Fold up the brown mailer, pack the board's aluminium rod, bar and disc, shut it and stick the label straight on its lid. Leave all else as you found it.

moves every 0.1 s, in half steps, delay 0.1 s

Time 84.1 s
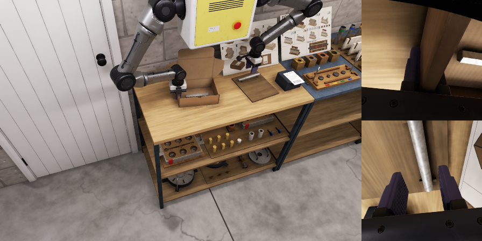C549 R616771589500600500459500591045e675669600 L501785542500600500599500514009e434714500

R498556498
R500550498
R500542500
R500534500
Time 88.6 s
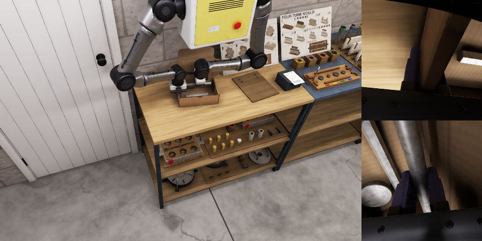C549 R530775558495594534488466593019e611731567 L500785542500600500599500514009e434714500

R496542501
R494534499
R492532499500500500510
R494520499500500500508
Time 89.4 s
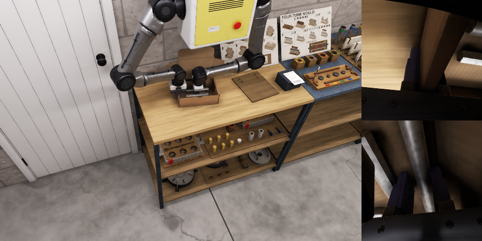C549 R528786558495594534488465593027e608731566 L500785542500600500599500514009e434714500

R501496496
R505470491e505500503
R508438485498500500500
R523418477493498505500
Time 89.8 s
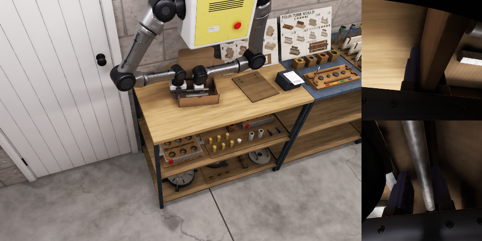C549 R529782557495594534488466593027e608731566 L500785542500600500599500514009e434714500

R544412470483496510535
R575426476472496516500
R599446485462494519500e630454537
R617468498462496517500e644434553
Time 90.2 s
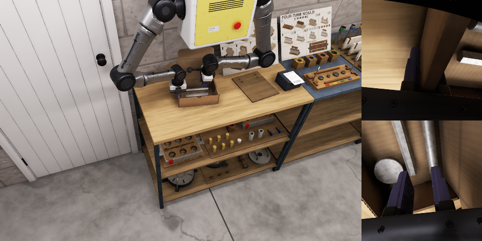C549 R541765551486597518488480597027e622728566 L500785541500600500599500514009e434714500

R621480512468496514500e646414563
R617484530476490515500
R606480550482482519500
R587476573489470524500
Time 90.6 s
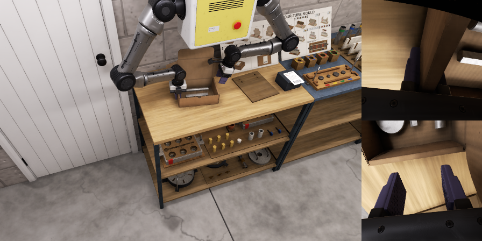C549 R566761556474596496483500598056e652710579 L500785541500600500599500514009e434714500

R565474590494464527500
R531478597493476525500
R501484597491490523500
R484490593491498523500
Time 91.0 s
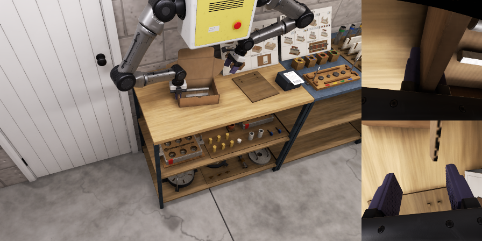C549 R577756574459589484464500593062e669684598 L501785542500600500599500514009e434714500

R477494586491500523500
R465496553491504525500
R454498518491506525500
R459502483491506523500
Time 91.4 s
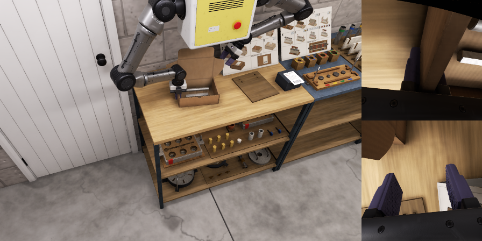C549 R571754589443579479465500594062e668677606 L501785542500600500599500514009e434714500

R471502464493504521500
R483504448493502519500
R486502443494502517500
R482502444494506517500
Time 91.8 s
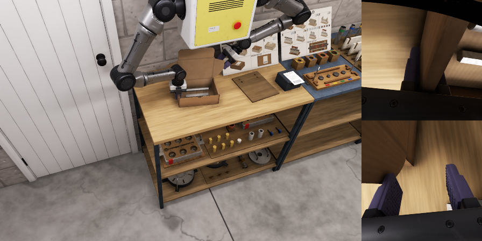C549 R565755581431568476467500594062e667682604 L501785542500600500599500514009e434714500

R473502447493508521500
R462502457492512527500
R453502468490514532500
R444504477492516531500
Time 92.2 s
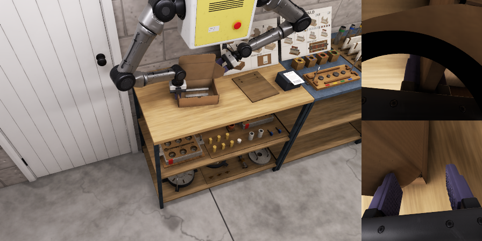C549 R559755571419554478474500596062e667689596 L500785541500600500599500513009e434714500

R438502486494518527500 L502500502500500500500
R439500494495516523500
R446500503498514516460
R468502504499510508460
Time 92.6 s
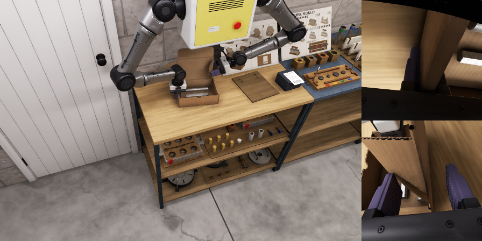C549 R546756569408536485484500599062e661699587 L500785541500600499599500514009e434714500

R490502499499504504460
R500500502
R500500502502500500460
R500500502502500498460
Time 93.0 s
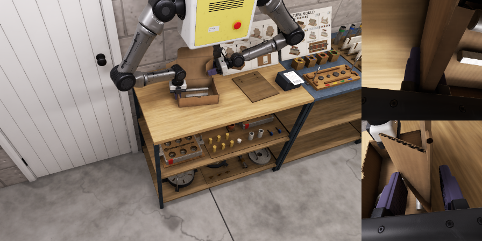C549 R544756569406533488487500599042e659703584 L500785542500600499599500514009e434714500

R500500502500500498462
hold
hold
hold
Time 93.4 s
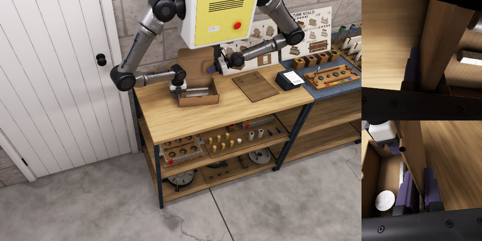C549 R544755569407534488487500599009e659703584 L500785542500600499599500514009e434714500

hold
hold
hold
hold
